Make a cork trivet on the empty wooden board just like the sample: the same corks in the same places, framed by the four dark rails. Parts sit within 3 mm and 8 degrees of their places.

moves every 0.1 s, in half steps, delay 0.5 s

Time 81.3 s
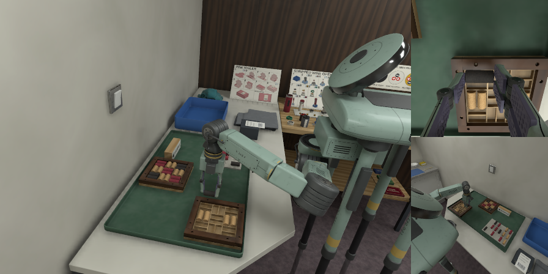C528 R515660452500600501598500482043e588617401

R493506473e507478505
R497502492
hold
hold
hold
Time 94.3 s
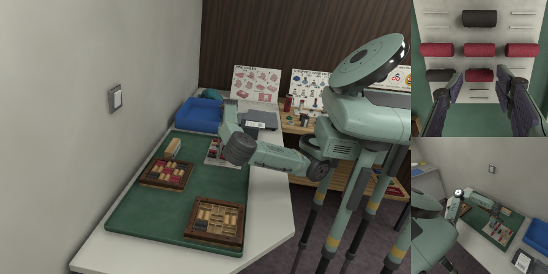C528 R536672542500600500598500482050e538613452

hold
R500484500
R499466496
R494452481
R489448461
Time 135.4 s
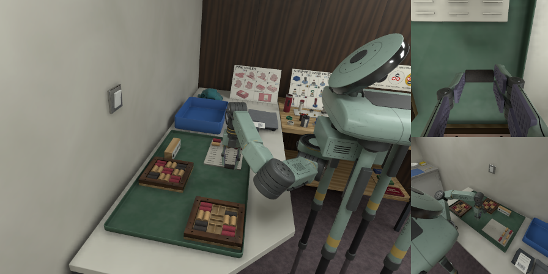C528 R538660500500600501598500482043e563618415

R500506398498498500500e578508482
R498510421e564492493
R498510443e544488498
R499506472
R500504490
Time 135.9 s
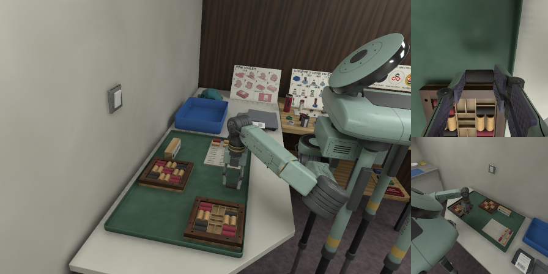C528 R538660466500600501598500482043e596617398

hold
hold
R498516500
R498534500
R500538500
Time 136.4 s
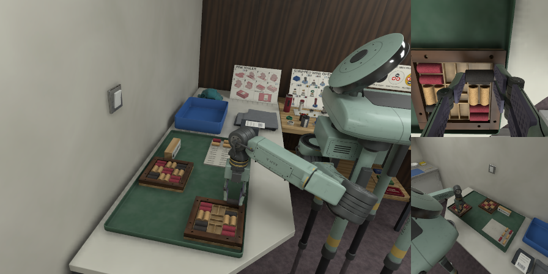C528 R538662447500600500599500483043e611618396

R500530500
R500522500
R500514500500500500510
R500506500500500500507
hold
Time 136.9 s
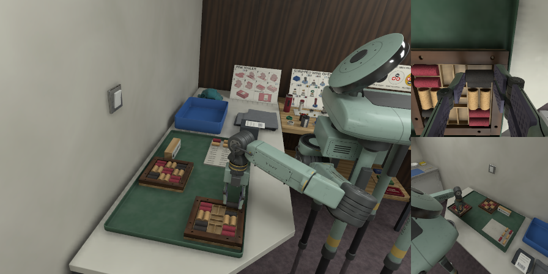C528 R538667447500600500599500483043e610619395

hold
hold
hold
R500488500
R501476506
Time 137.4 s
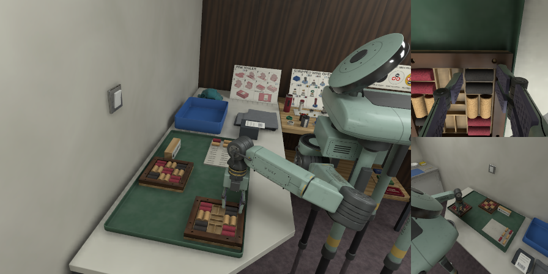C528 R538671447500600500599500483050e611622395

R501470530
R501470563
R502478599
R503492621
R505498631
R504500633502502500500e388480546
R504500635e380490556
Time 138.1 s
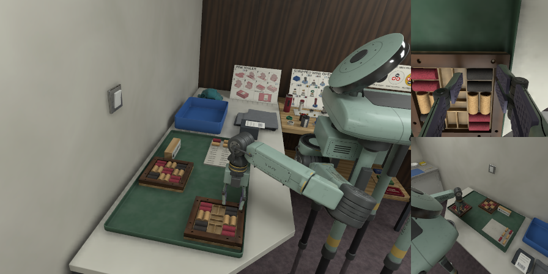C528 R538667449500600500599500483050e609619396

R502500636e370506568
R504500637e375500583
R504502633e381510595
R504502633e393504607
R502500636e401508617
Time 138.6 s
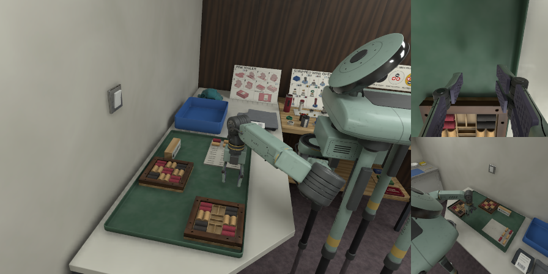C528 R539664481500600499598500483050e586610405

R504500637e411512626
R504502633e431502626
R504502633e450490629
R503500631e458506627
R502502622e463528620
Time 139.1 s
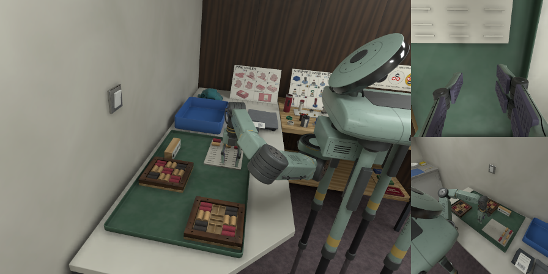C528 R540664517500600499598500482050e554610428

R501504609e475524612
R501506583e490508581
R500506559
R499504531
R498502511
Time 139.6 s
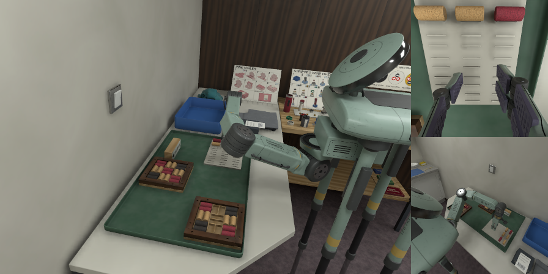C528 R541664553500600499598499482050e536610464

R498500500
hold
R500504500
R500516500
R500528500
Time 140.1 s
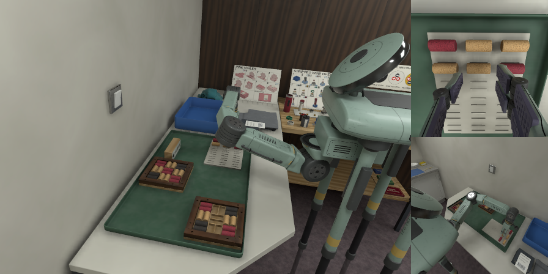C528 R541665573500600499598500482050e533613484

R498532500
R500528500
R500518500
R500510500500500500489
hold
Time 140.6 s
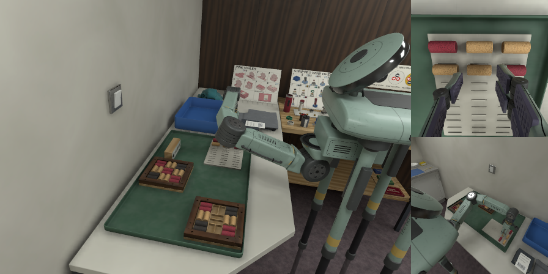C528 R541667573500600500598500482050e532614484

hold
R500498500
hold
hold
hold
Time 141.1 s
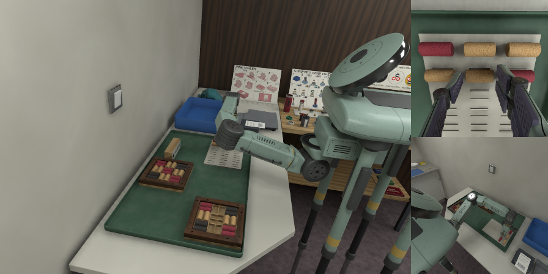C528 R541673573500600500598500482049e531616484

R500484500
R499468496500498500500
R496450480500486500500
R494446456500472500500
R487458417500466500500
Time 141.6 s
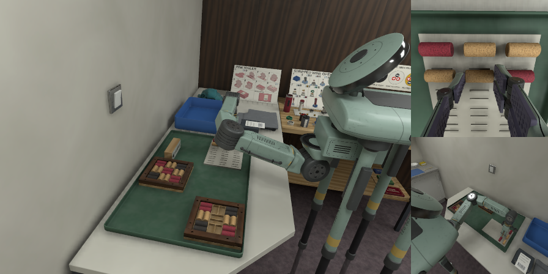C528 R541673573500600500598500482043e531616484

R481478384500464500500
R479492370500464498500
R478498368498464498500
R480500365498464498500
R480502365498464498500
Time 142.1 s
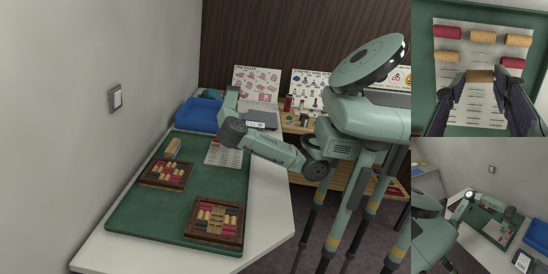C528 R540662567500600501600501496043e533611479

R480502367498464498500
R478500368498464498500
R478500368500464498500
R480502365498464500500
R480502365498464500500e587524419
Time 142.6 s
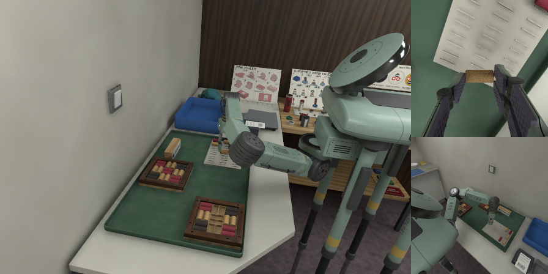C528 R535660532499600501596500529043e543610445

R481500369498464498500e585526430
R478500366500462498500
R478500368498464500500e587510452
R479500370498466500500e591482465
R478500368498464500500e585480475
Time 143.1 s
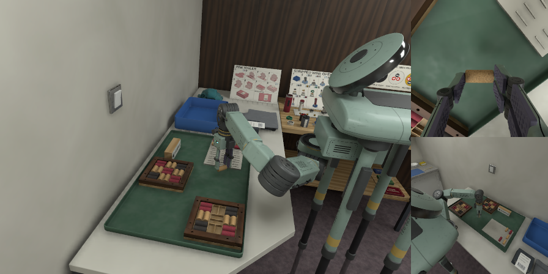C528 R529660496500600501581500559043e563614416

R479500370498464500500e567496480
R478502368498464500500
R480504376498464500500
R483506391498464500500
R487510417498468500500
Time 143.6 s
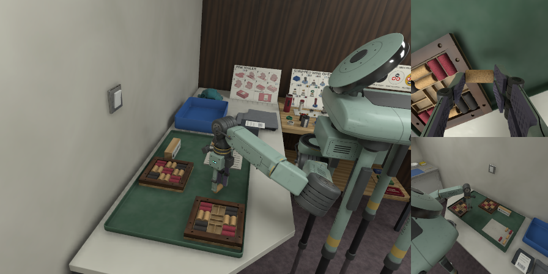C528 R524660460500600501556499583043e588617401

R490510443498474500500
R494508469498486500500
hold
hold
hold
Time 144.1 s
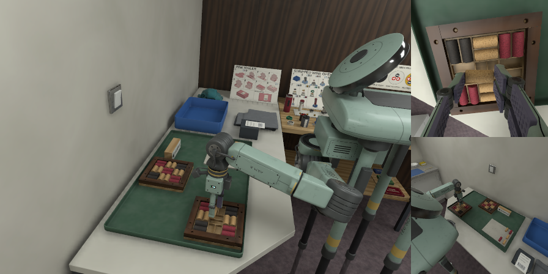C528 R519661428500600501526499596043e601618397

hold
hold
R498516500500498500500
R498530500
R500534500
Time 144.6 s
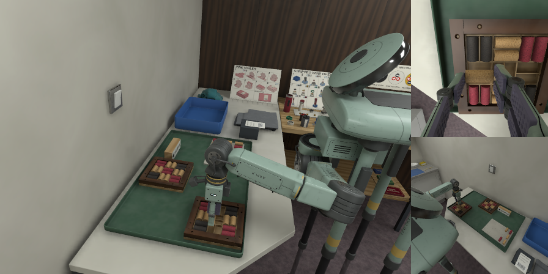C528 R518662423500600500518500598043e603618397

R502528500
R500520500
R500514500500500500510
R500508500500500500507
R500502500
hold
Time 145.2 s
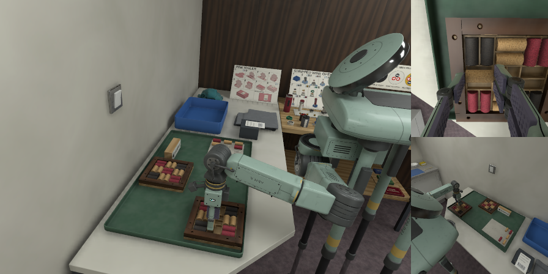C528 R518668423500600500517500599043e603621396

hold
hold
R500488500
R501476506500502500500
R502470532500516500500
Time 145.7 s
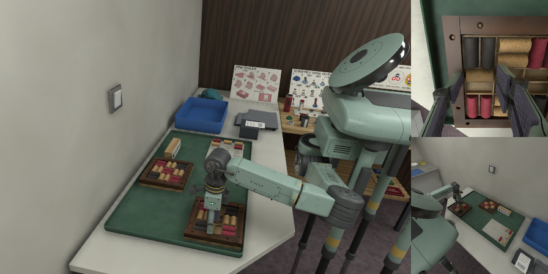C528 R518671423500600500517500599050e603622396

R503474562500528500500
R505482597500534500500
R507492619500536500500
R506498633500538500500
R506500633502536500500
R508500635502536500500
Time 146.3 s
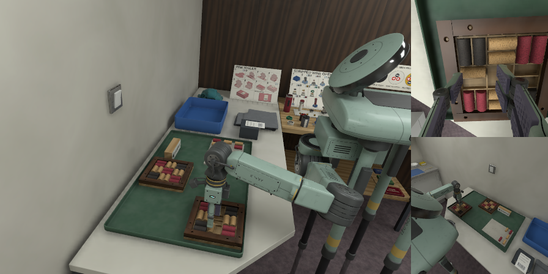C528 R518666427500600500524500597050e602620396

R507500631502536500500
R508500635502536500500
R508500633502536500500
R507500631502536500500
R505500631502536500500
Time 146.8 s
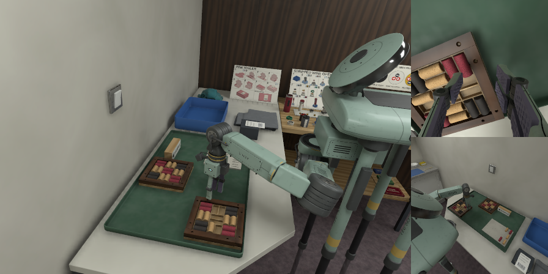C528 R520664460500600500555500584050e589617401

R505500629502534500500
R507500631502536500500
R507500629500536500500
R505500631500536502500
R505502631502534502500
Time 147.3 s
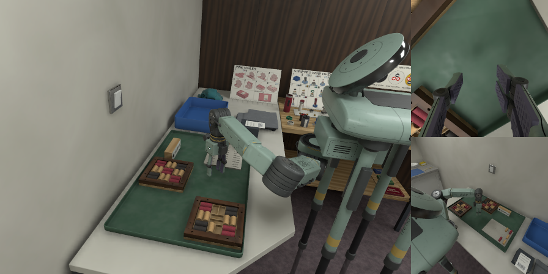C528 R522664496500600500580500560050e566613415

R507500629502534500500
R505500629502536500500
R505500631502536502500
R505502621502536502500
R505504609502536502500
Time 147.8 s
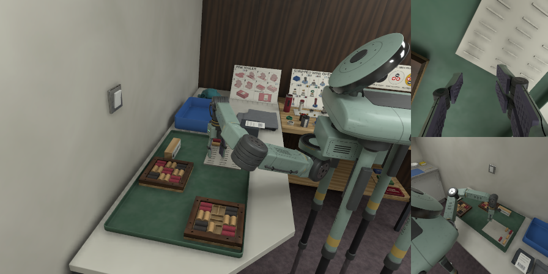C528 R524664532500600499595500530050e544610441

R502506581502530502500
R500508559502526500500
R497504529
R498502511500504502500
hold
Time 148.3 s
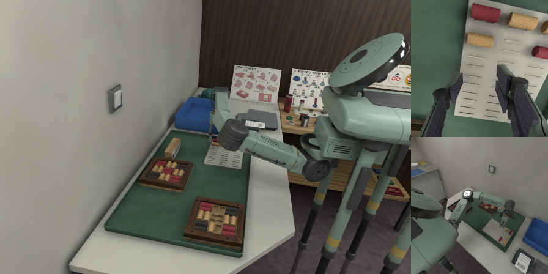C528 R526664565501600499600499497050e534611474

hold
R498514498502500500500
R500528498
R500534498
R500530500
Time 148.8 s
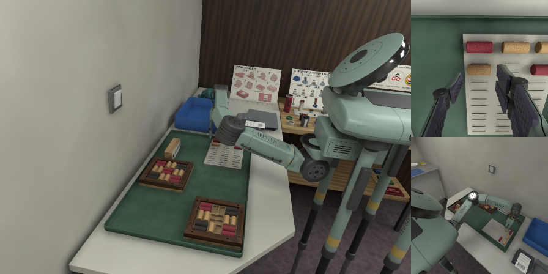C528 R526665576500600500598500482050e533614487

R500520500
R500508500500500500489
hold
hold
hold
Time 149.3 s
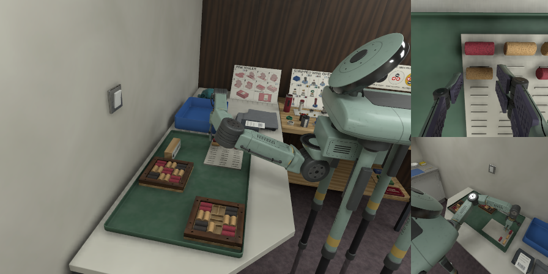C528 R526671576500600500598500482050e532616486

R500484500
R500466498500498500500
R501450482500486500500
R499446460500474500500
R498458423500468500500e509480427
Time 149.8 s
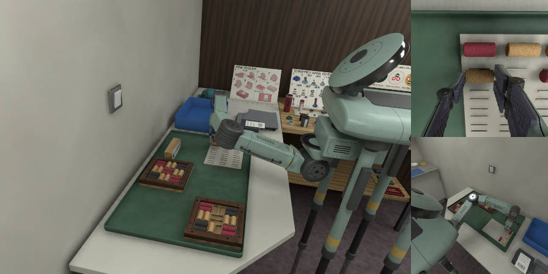C528 R526673576500600500598500482043e531617486

R497476393500466500500e512490398
R498492376500466498500e521490380
R498498376498466498500
R498500376498466498500
R498500376498468498500
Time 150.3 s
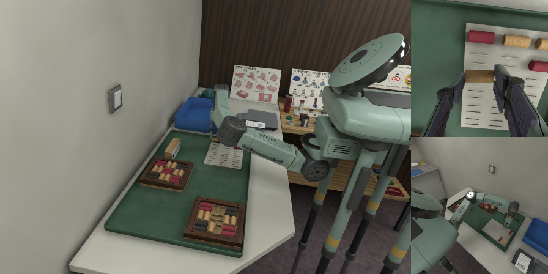C528 R526662570500600501600500495043e533612482

R497500372500466498500
R498500376500468498500
R498500376498468498500
R498502376498466498500
R498502376498466498500
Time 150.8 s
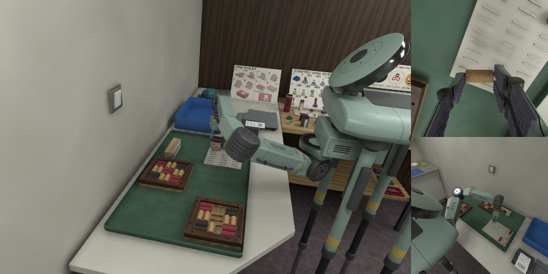C528 R525660537499600501596500526043e540609452

R498500374498468500500
R498500374500468500500
R499500372500466498500
R498500376498466498500
R496500377498468500500
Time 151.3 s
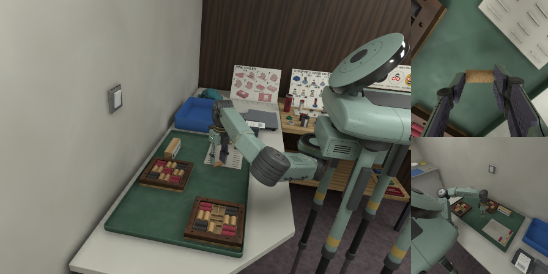C528 R525660504500600501584500555043e558610423

R498500374498466500500
R498500378500466500500
R498500374498466500500
R498502376498468500500
R498504387498468498500
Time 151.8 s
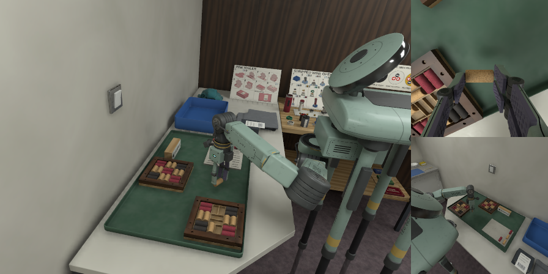C528 R525660470500600501563500578043e581615405

R496506401498468498500e540496495
R499508425498472500500e535478502
R499510447498476500500e527480503
R499506472498486500500e513490502
R498504490e504500499
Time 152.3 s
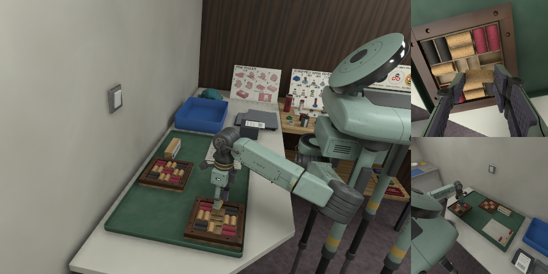C528 R524660437500600501536499593043e602619397

Re502500500
hold
R500502500
R500514500
R500530500
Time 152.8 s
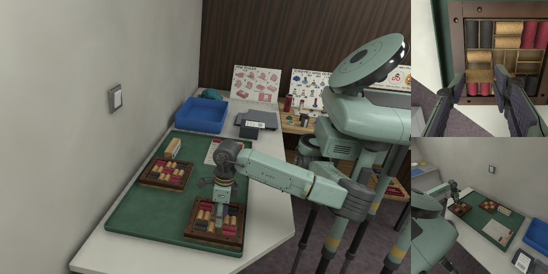C528 R524662422500600500517500599043e609616397

R500534500
R500528502
R500520502
R500514500500500502510
R500506498500500502507
